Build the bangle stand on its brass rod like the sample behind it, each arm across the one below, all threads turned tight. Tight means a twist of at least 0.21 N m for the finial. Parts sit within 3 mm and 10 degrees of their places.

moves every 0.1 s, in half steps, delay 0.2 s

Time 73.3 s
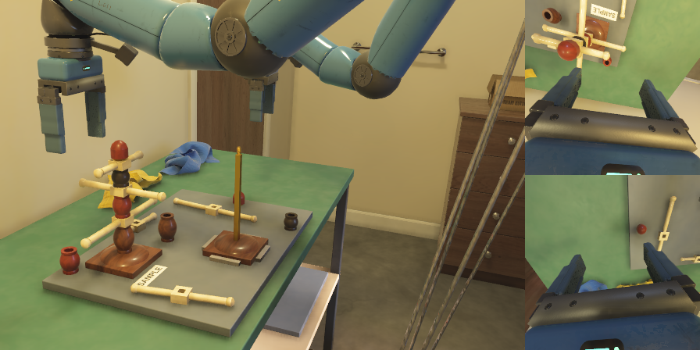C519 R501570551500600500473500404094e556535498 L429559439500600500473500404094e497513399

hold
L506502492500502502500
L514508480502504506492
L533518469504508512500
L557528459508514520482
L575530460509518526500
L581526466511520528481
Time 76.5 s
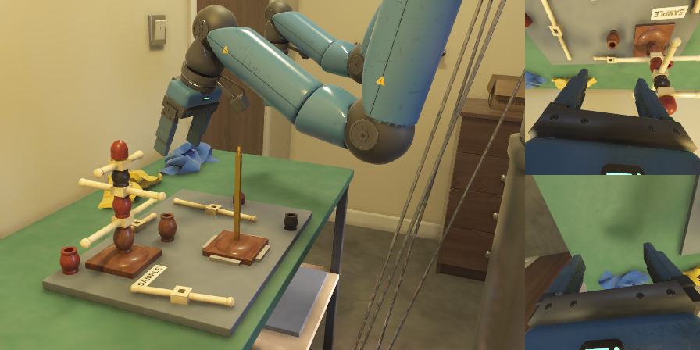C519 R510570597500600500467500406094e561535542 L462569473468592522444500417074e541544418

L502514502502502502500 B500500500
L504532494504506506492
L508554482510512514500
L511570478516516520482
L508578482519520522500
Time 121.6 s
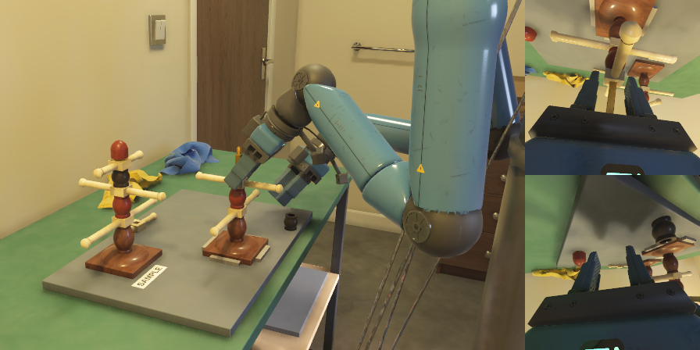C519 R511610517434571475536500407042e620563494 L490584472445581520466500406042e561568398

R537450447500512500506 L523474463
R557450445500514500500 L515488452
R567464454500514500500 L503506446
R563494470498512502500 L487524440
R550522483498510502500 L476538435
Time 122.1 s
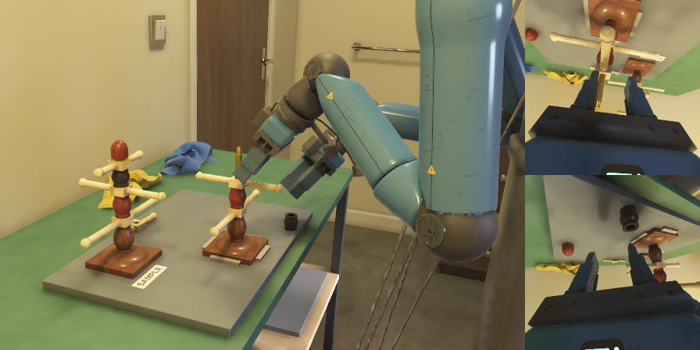C519 R517601508432571480529501404048e637555500 L494578466445581520466500406042e564567392

R526534491500508500500 L476548431
R504530494 L482550430
R496518496500502500500 L500550424
L518548420498498500500
L530544423
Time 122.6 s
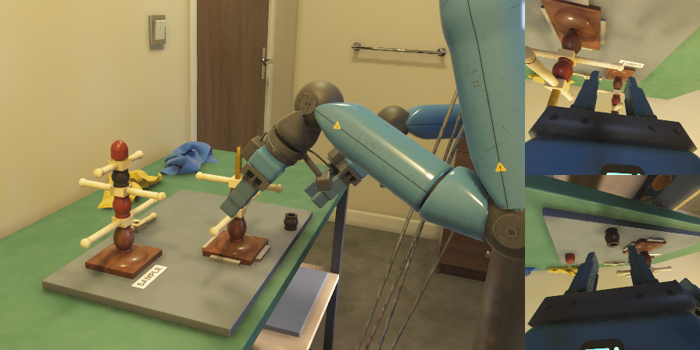C519 R529604501430571487519500402048e649547515 L490589446445581520466501406042e582562386

L530540429
L523530447
L515518468
L506508484500500500500
hold
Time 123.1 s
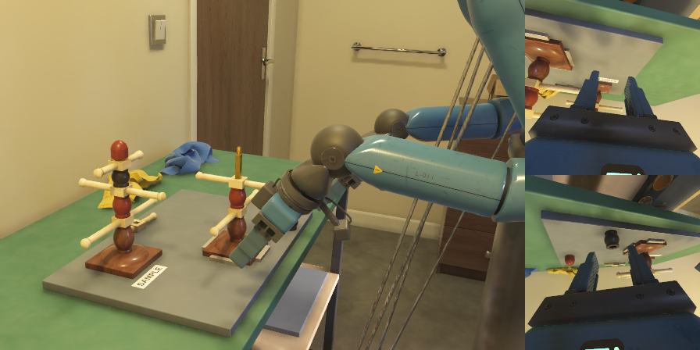C519 R529604501430571487519500402048e648548516 L495599428445581520467500406042e605552395

hold
L500500500
R500500500
R494506500
R484516498
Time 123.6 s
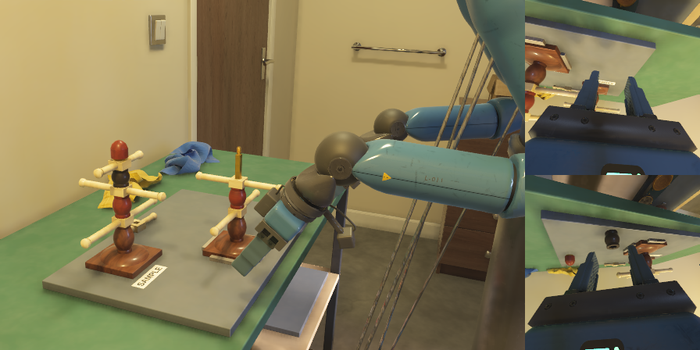C519 R529604501430571487519500402048e648548516 L497601425445581520467500406042e608551398

R470530493
R462540493
R460540493
R464534493
R474524495
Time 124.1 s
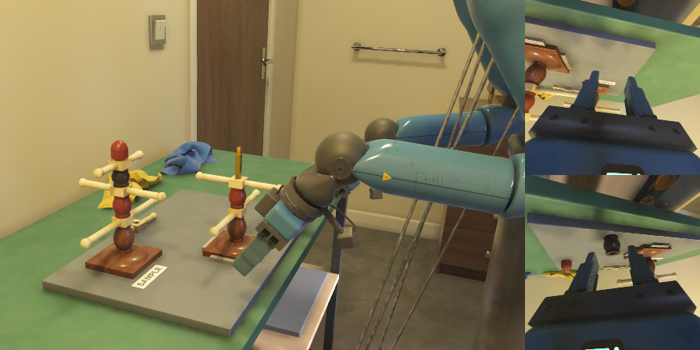C519 R523611500430571487519500402048e642553517 L497601425445581520467500406042e608551398

R486514498500500498460
R494508498500500500460
R498504498500500500460
hold
R498500500500500500464
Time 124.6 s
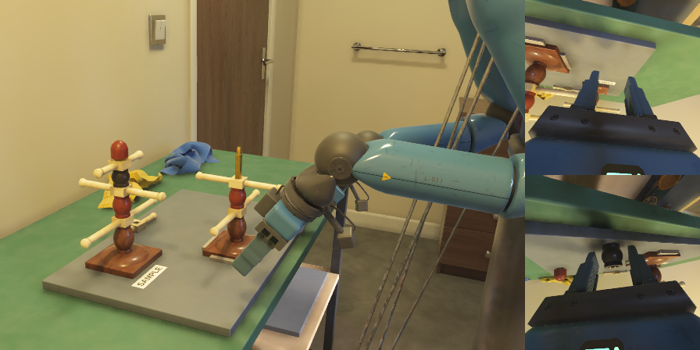C519 R517617499431571487519500402048e635557517 L497601425445581520467500406042e608551398

R500500500
hold
hold
hold
R498484498
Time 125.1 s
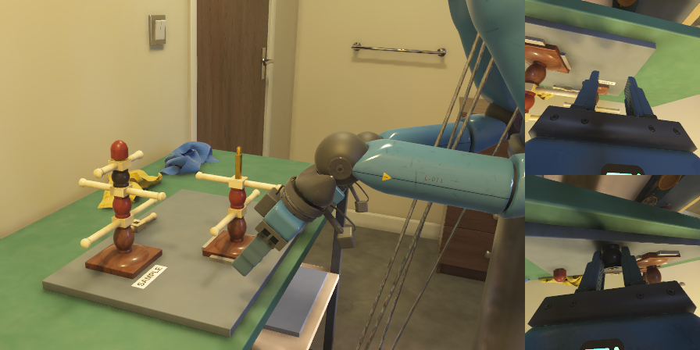C519 R517617498431571487519500402029e635557517 L497601425445581520467500406042e608551398

R496466494500498500500
R488444484500490500500
R479426471500480500500
R471416463500474500500
R467412461500470500500
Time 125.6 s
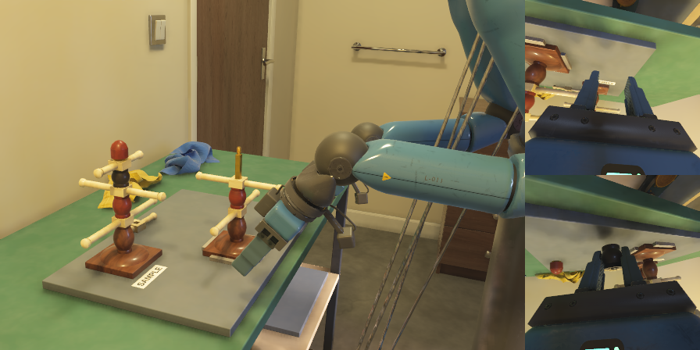C519 R516612497431571486520500402029e635557517 L497601425445581520467500406042e608551398

R463412461498468500500
R461414461498466500500
R461416461500464500500
R459416459500464500500
R457418457500466498500
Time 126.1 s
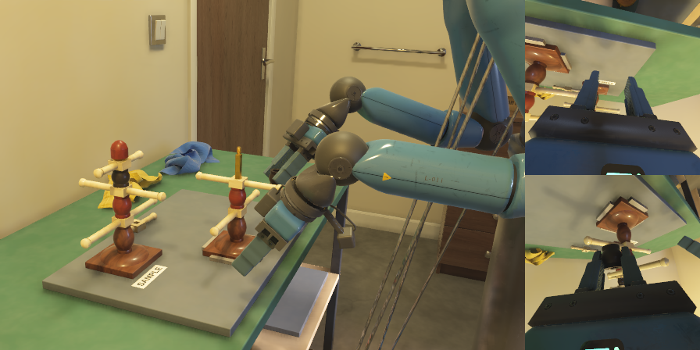C519 R507586486438571466548500412029e620564513 L497601425445581520467500406042e608551398

R457424457500468498500
R457436457500474500500
R459452459500480500500
R467476465500486500500
R475494475498492500500
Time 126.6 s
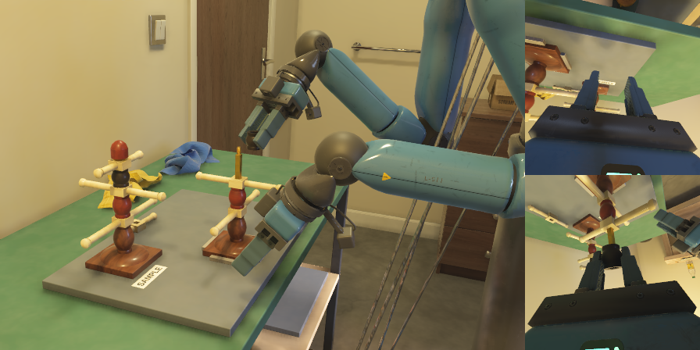C519 R495565475451571449572500431029e589569510 L496601425445581520467500406042e608551398

R486500488498496500500
hold
hold
R502508500
R502516500
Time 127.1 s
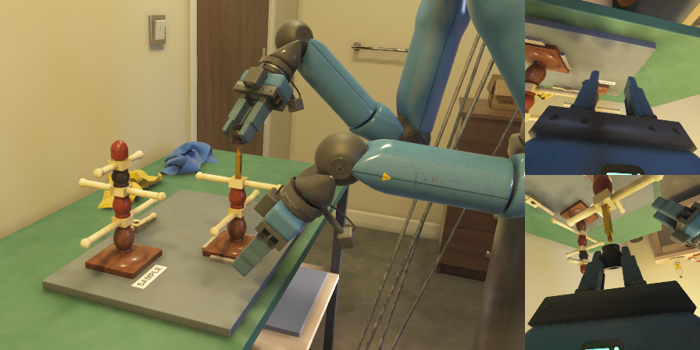C519 R489562469456571445578500437029e579569509 L497601425445581520467500406042e608551398

R502522500
R502524502
R500524502
R500526500
R500540500
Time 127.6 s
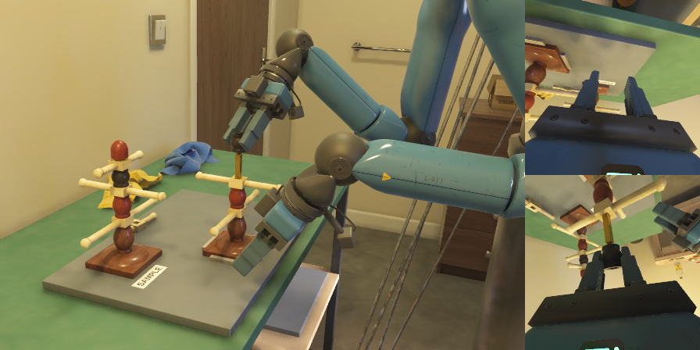C519 R490567469456571445577500437029e582569510 L497601425445581520467500406042e608551398

R500550500
R500546500
R502532500500500500516
R500516500
hold
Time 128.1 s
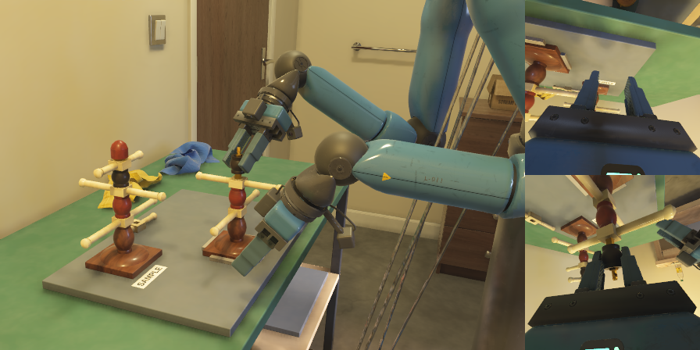C519 R490578469456571445577499437029e588569510 L497601425445581520467500406042e608551398

hold
R500500500
hold
hold
hold
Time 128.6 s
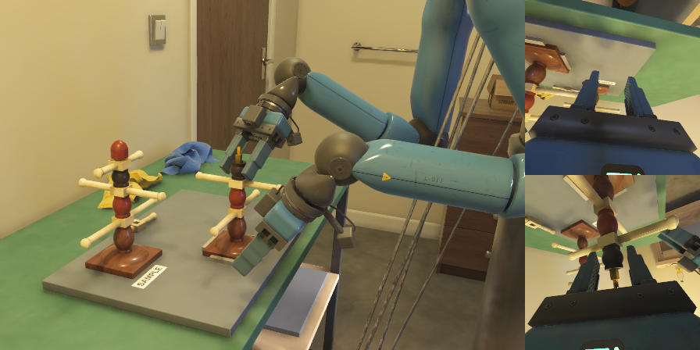C519 R490580469456571445577499437045e589569510 L497601425445581520467500406042e608551398

R506490508
R512480518
R513474528502498502500
R507474538500496502500
R491484550500494500500
R471496557500492498500
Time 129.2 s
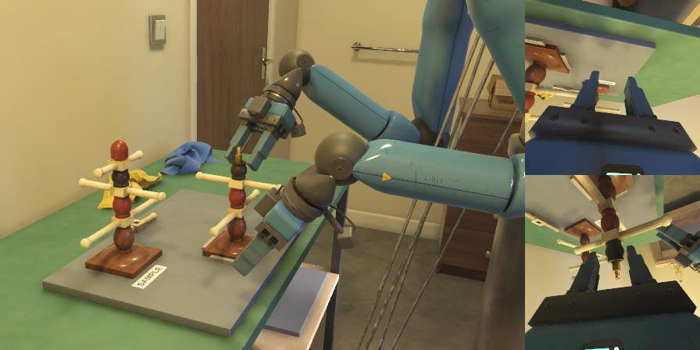C519 R492575474456571445578501438045e590569510 L497601425445581520467500406042e608551398

R445514555500490500500
R425528548500488500500
R413536538500488500500
R409538530502488500500
R411542530502486500500
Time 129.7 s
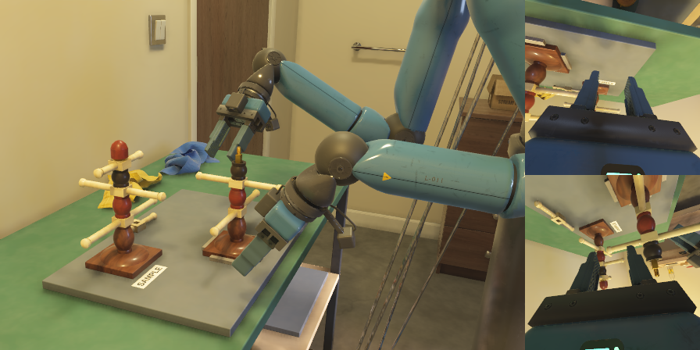C519 R479578488461570441584500445045e577568512 L497601425445581520467500406042e608551398

R415546532500486500500
R419552536500488500500
R421556536502490500500
R425562530502494502500
R433562520502498502500
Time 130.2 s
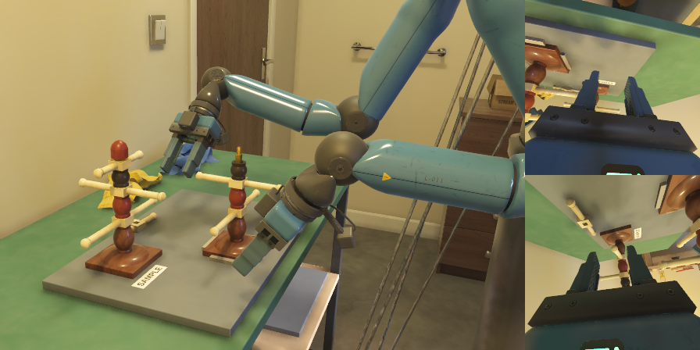C519 R455591497470570436590499457045e553561518 L497601425445581520467500406042e608551398

R454552505502500500500
R472534491502500500500
R488518490
hold
hold
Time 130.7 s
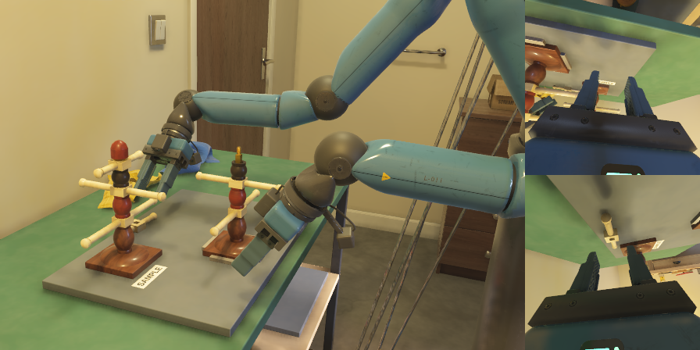C519 R442604500471571435591500459045e537551522 L496601425445581520467500406042e608551398

hold
R498508494
R494518486
R489530474
R485538464
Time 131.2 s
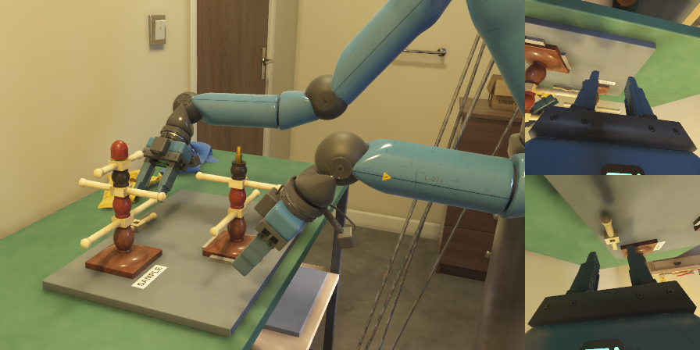C519 R441606499471571436591500459045e536551521 L497601425445581520467500406042e608551398

R483538462
R485534468
R491526476
R494516486500500500460
R496506494500500500460
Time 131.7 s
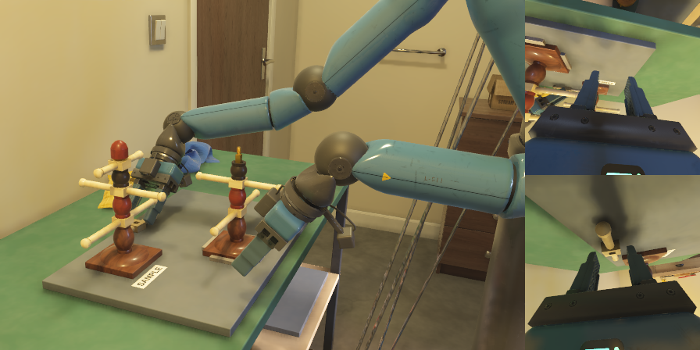C519 R437615490471571436591500459045e530546518 L496601425445581520467500406042e608551398

R498502498500500500460
R500502498500500500462
hold
hold
hold
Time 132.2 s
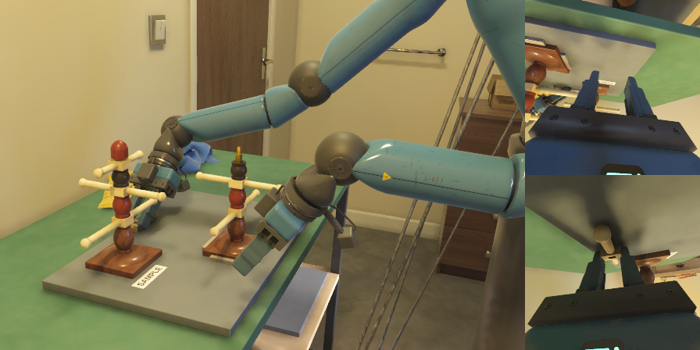C519 R437617488471571436591500459027e527544518 L497601425445581520467500406042e608551398

hold
R502486502
R504466502
R510438502
R518416498500498500500
R532408491
R546410483498496500500
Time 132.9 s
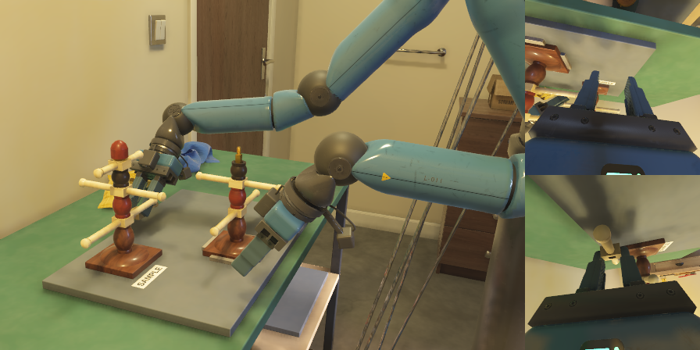C519 R438610489471571436591500459027e532548517 L496601425445581520467500406042e608551398

R561420475498496500500
R569428472500496500500
R575434470500494500500
R579436470
R579438470498494498500
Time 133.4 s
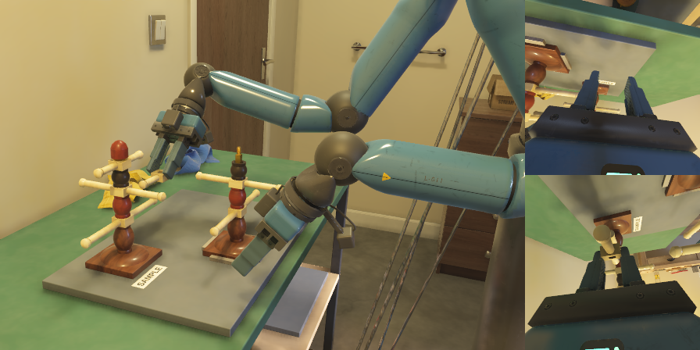C519 R453585483472571436592501461027e546558515 L497601425445581520467500406042e608551398

R577436470
R577436468498496500500
R577440468498496500500
R579450468
R577464468500496500500
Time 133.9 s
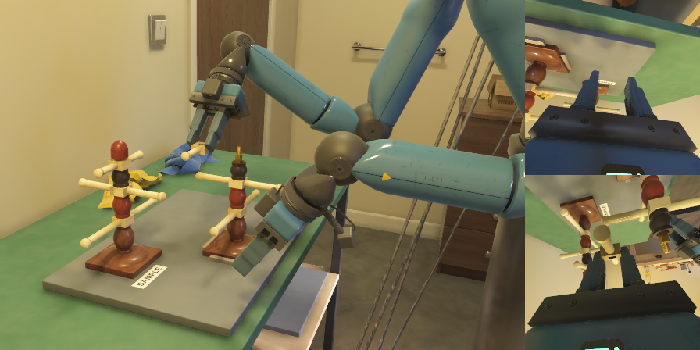C519 R475568475474571434593501464027e559564512 L497601425445581520467500406042e608551398

R561484475
R540500483
R518504492498498498500
R504502498
hold
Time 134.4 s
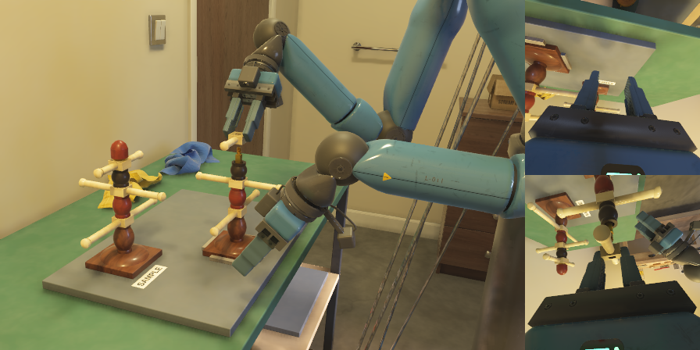C519 R491562469475571434594501466027e569567510 L497601425445581520467500406042e608551398

hold
R500506502
R500514502
R500520502
R500522502500502500500
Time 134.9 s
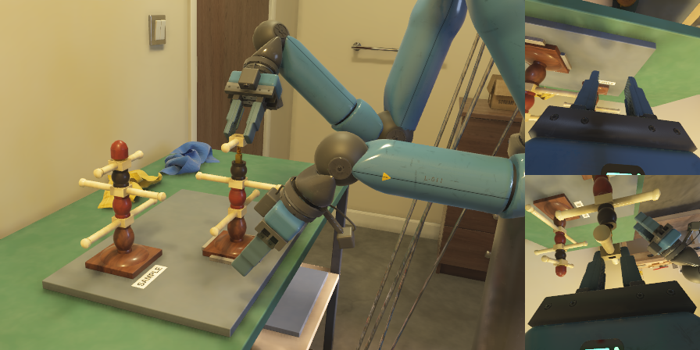C519 R491563469476571433594500466027e570567510 L497601425445581520467500406042e608551398

R500522500
R500522500
R500522500
R500520500500500500515
hold
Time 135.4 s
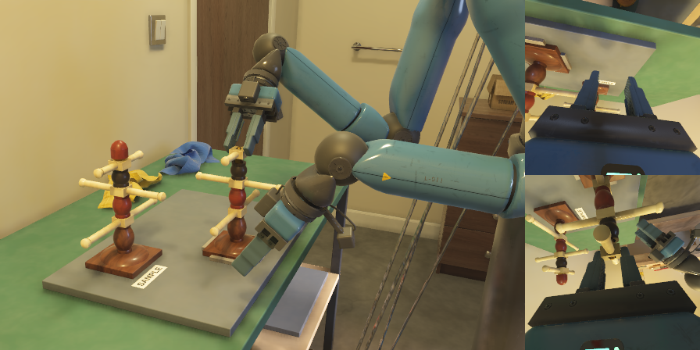C519 R491569469476571434594500466027e573568510 L497601425445581520467500406042e608551398

R500504500
hold
hold
hold
hold
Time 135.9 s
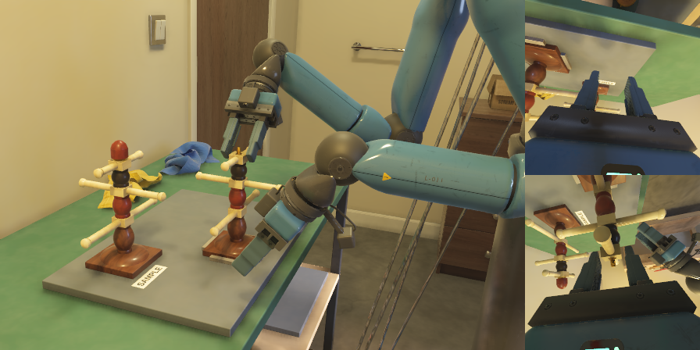C519 R491572469476571434594500466042e575568510 L497601425445581520467500406042e608551398

hold
R502488510
R500476518
R491462528
R479454536
R465466539
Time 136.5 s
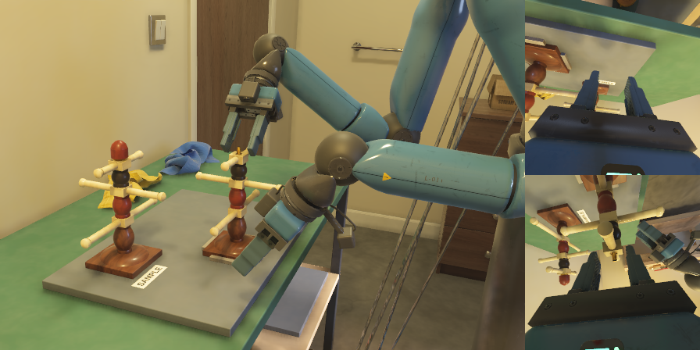C519 R490568472476571434594500466042e574568510 L497601425445581520467500406042e608551398

R457490537502498500500
R457530533510494498500
R461568531518488494503
R471588529524484493500
R481594530528482493500
